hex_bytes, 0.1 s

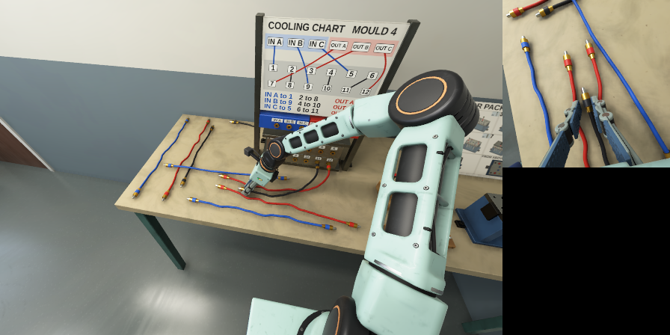R -15 669 512, -39 91 15, 34 -1 94, 23. Base. Head 10 47. Camera 695, 0 73 68, 100 0 0

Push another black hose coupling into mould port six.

7FC7FF803800800800FFA800800800800800
